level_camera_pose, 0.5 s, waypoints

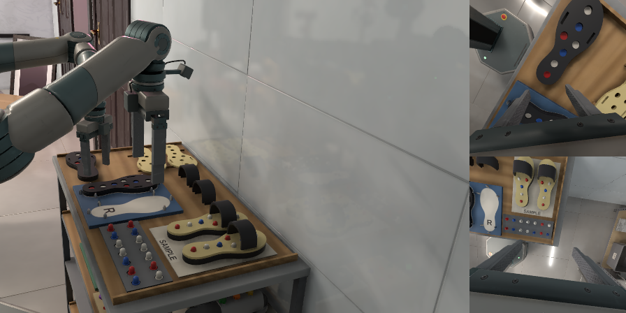R -157 410 937, -1 100 1, 45 2 -89, 128. L -414 662 1465, 0 100 0, 37 0 93, 90. Base. Camera 726, 3 38 93, 100 -7 0
R461602484499600501545502411128 L396665616500600500537500593090 B500500500

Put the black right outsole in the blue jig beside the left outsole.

R461603484500600501545501411128 L385666631500600500585500553090
